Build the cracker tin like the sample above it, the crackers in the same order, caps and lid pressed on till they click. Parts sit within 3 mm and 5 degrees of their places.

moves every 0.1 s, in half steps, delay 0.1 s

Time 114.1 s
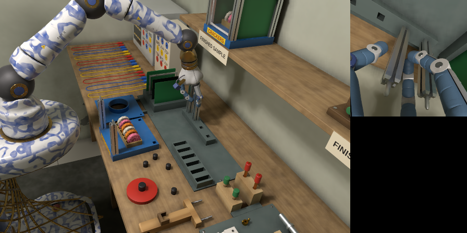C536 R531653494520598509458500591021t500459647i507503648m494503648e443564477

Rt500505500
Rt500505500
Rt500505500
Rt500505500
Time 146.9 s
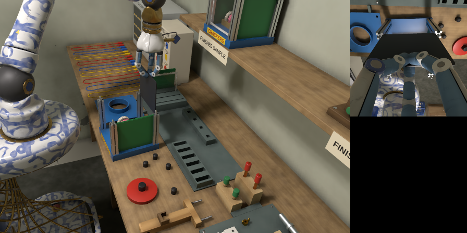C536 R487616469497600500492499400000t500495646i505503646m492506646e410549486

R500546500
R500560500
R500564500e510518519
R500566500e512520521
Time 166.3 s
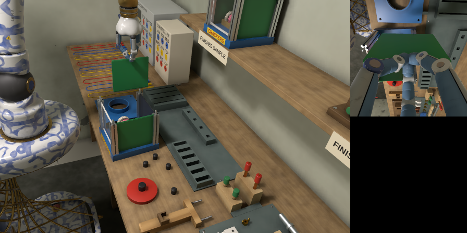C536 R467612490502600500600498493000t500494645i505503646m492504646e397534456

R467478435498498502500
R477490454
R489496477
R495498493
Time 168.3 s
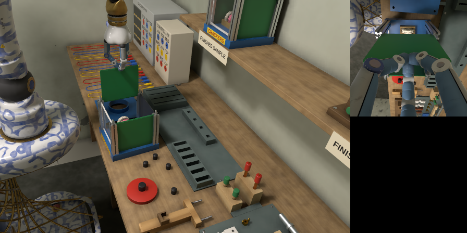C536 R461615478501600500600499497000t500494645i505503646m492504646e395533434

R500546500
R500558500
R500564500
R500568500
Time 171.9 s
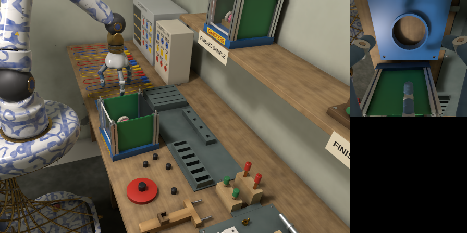C536 R453653506500600499599500490104t500440647i552530647m449530646e395540476

R499550504
R500526500
R500508500
hold
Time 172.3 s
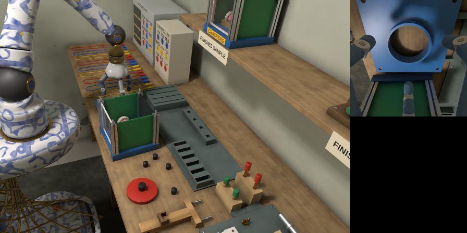C536 R453662507500600499599500490104t500440646i552530647m448530646e398545483

hold
R500516498
R500534498
R502540498
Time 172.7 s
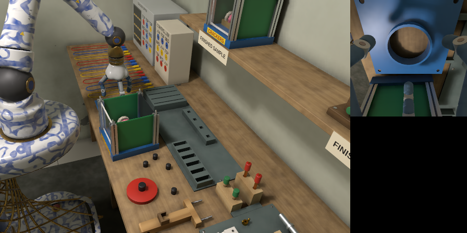C536 R453665507500600500599500490104t500440646i552530647m448530646e399545484

R502540500
R500538500
R500532500
R500518498
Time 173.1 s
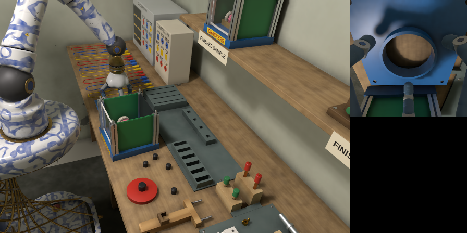C536 R453674508500600500599500490104t500440646i552530647m448530646e403549489

hold
R500500500
hold
Rt500506500i498498500m503498500
Rt500508500i496497500m505497500
Ri496497500
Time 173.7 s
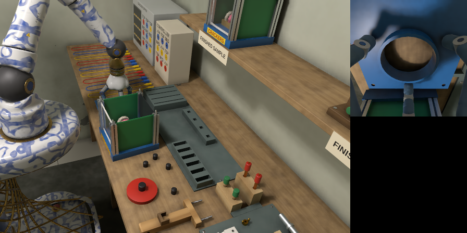C536 R453675507500600500599500490102t500441646i552530647m449530646e404550490

Rt500502500i495498500m505497500
Ri495498500m505497500
Ri495498500m505497500
Rt500501500i496497500m505497500
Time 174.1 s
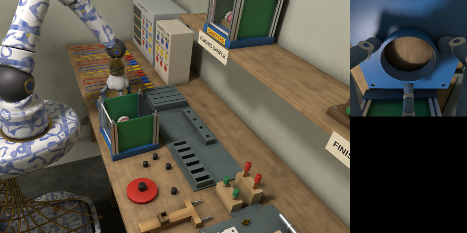C536 R453675507500600500599500490090t500447647i546527647m455526646e404550490

Rt500503500i496497500m501500500
Rt500505500i496497500
Rt500501500i500501500
Rt500508500i489494499m512493499
Rt500517497i478487495m523486495
Rt500524495i470482491m531482491
hold
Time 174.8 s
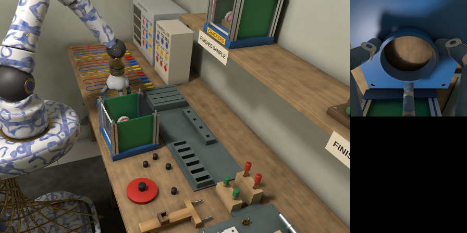C536 R453675507500600500599500490081t500450646i542524646m459524646e404550490

hold
R500476500
R500450500
R498426500
R500410500
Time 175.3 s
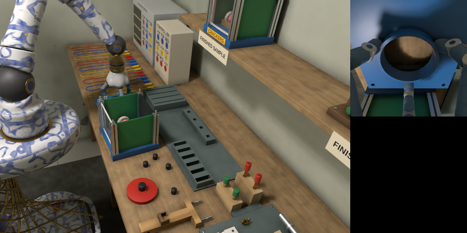C536 R453670507500600500599500490081t500451646i542524646m459524646e402548487

R500400498e467466446
R501400494
R503402486500498500500
R506406473
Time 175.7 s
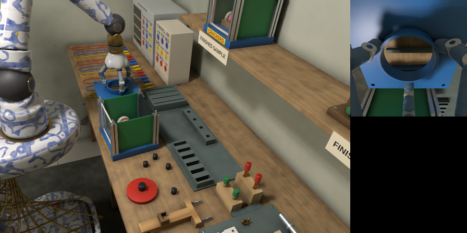C536 R453649507500600500599500490081t500451646i542524646m459524646e395540475

R510416453500498502500
R514432436500496502500
R519458422500494502500
R517482422500494502500
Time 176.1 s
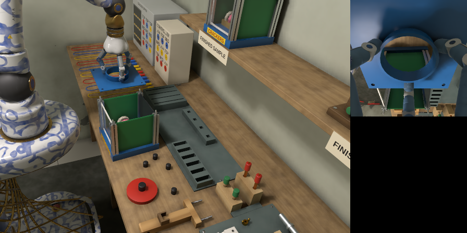C536 R455631497500600501600500492081t500451646i542524646m459524646e394534456

R513506441
R508522465498498500500
R503518484i471484492m529482491
hold
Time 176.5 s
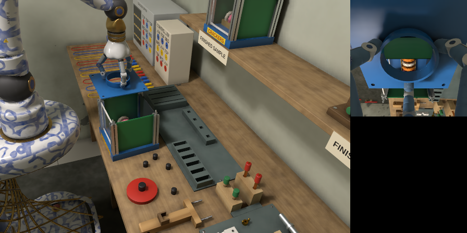C536 R458632484499600501600501495081t500451646i542524646m459524646e396533447

hold
hold
R510500482
R522498458
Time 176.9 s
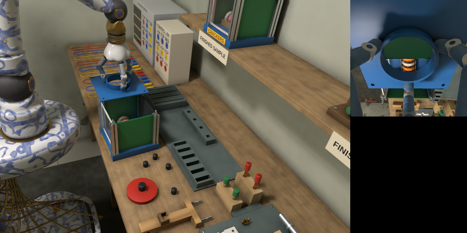C536 R458632484499600500600501495081t500451646i541524646m459524646e396533448

R530498439
R536498430
R536498430
R532500438498498500500
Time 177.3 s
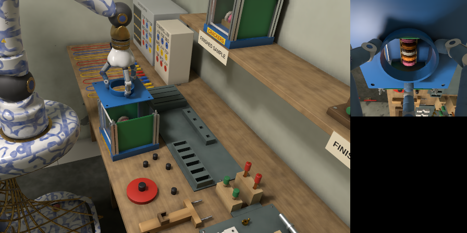C536 R464632472499600501600501495081t500451646i541524646m459524646e397533447

R525506454e509504535
R514512472e509506535
R507514487e507504522
R503512495
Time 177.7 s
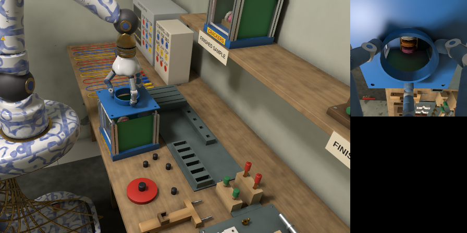C536 R470634461499600500600501496081t500451646i541524646m459524646e399534453

R500512500
R500512502
R500514500
R500514500
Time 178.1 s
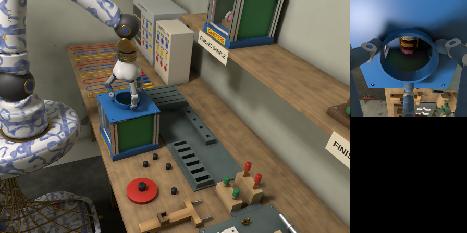C536 R470637460499600500600501496081t500451646i541524646m459524646e400534456

R500508500
hold
hold
R500500500t500517497i478488495m522486494
Rt500506499i492496499m508495499
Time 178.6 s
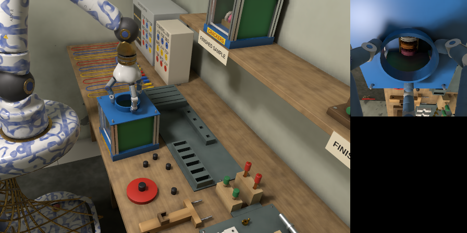C536 R470639460499600500600501496081t500451646i541524646m459524646e401535457

Rt500499500i501500500m499500500
Rt500499500i501501500m499501500
Rt500499500i501501500m499501500
Rt500498500i502501500m499501500
Rt500495500i505503500m495503500
Rt500493500i507504500m493504500
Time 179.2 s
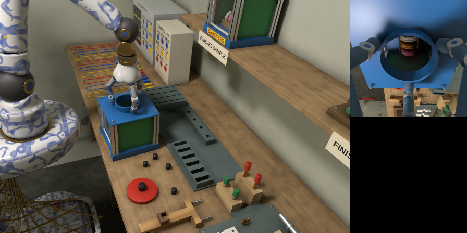C536 R470639460499600500600501496087t500447646i544526646m456526646e401535457

Rt500495500i505503500
Rt500498500
Ri501500500m499500500
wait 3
R500480500
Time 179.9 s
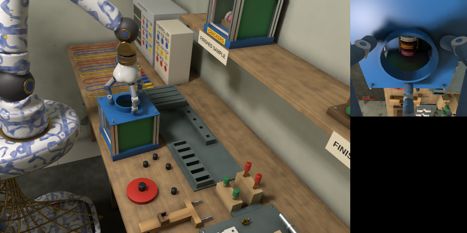C536 R470639460499600500600501496100t500442646i550529646m450529646e401535457

R500464500
R498474498
hold
hold
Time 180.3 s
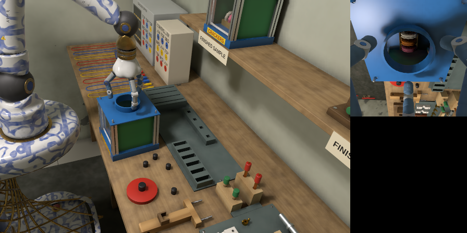C536 R470635460500600500600500496100t500442646i550529646m450529646e399534453

R511484488500508500500t500503500i497498500m503499500
R523470470500516500500t500509500i492496500m508496500
R536482449500524500500t500512500i489494500m511494500
R545500434500532500500i489494500m511494500
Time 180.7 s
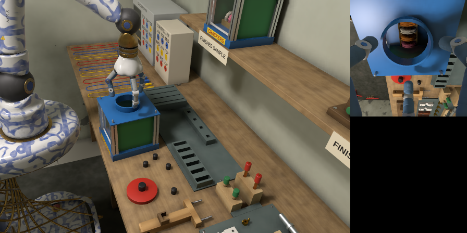C536 R472631457499600500600501490093t500445646i547527646m452528646e399534453

R553508428500536500500t500507500i490494500m510494500
R554510422500538500500t500509500i490494500m510494500
R554510424498538500500t500511500i490494500m510494500
R556510424498538498500t500512500i490494500m510494500e577538521
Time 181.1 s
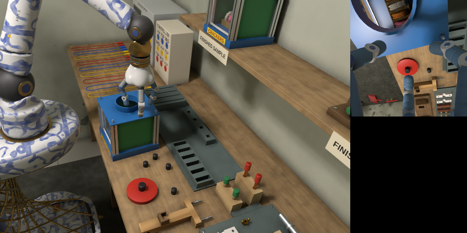C536 R483632442499600501593501464066t500457646i535520647m465520647e412539462

R554512424498538498500t500512500i490494500m510494500e577540511
R552510423498536498500t500511500i496497500m504497500e577540497
R554510424498536498500t500505500i496497500m504497500
R556514424498538498500t500501500i499499500m501499500
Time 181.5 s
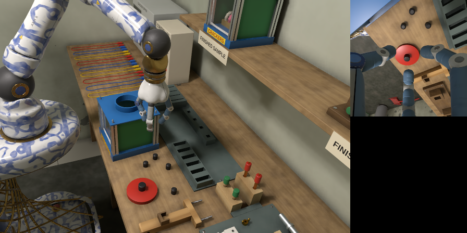C536 R495635425499600501579501439039t500472647i524514647m476514647e430547464

R553524426498538498500t500504499i492496498m508496498
R551540425500536498500t500502500i498499500m502499500
R545564436500532498500t500505499i494497498m506497498
R536584451498524498500t500500501i502501501m499501501
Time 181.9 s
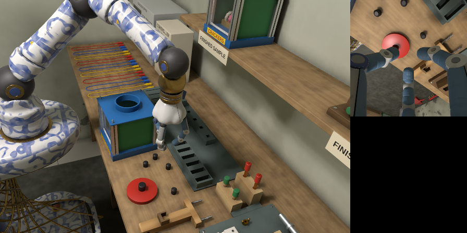C536 R507640408499600501559501419029t500476646i519511646m480511646e447559457

R523594472498514498500e546554488
R511596486498508498500e535548498
R503580497t500499500e524534501
R500560500
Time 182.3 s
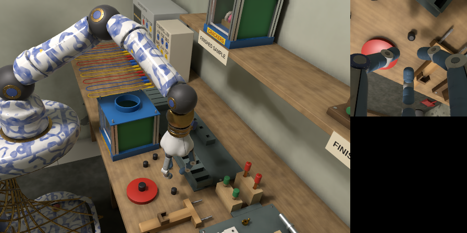C536 R513660400499600501548501412031t500476647i520512647m480512647e458571453

R500532502
hold
hold
hold
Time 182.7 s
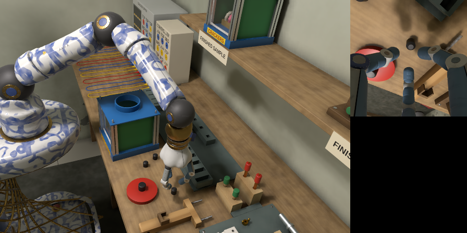C536 R513669400500600500547500412032t500476647i521512647m480512647e460574453

R504514501
R508530500
R508534500
R506534501
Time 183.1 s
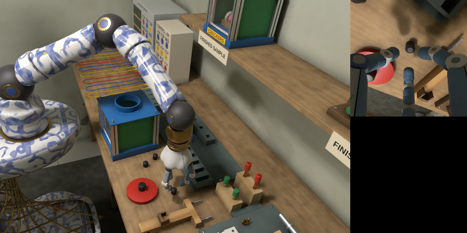C536 R513672400500600500548500412032t500476647i521512647m480512647e461576452

R502532502
R500528500
R498516500
hold
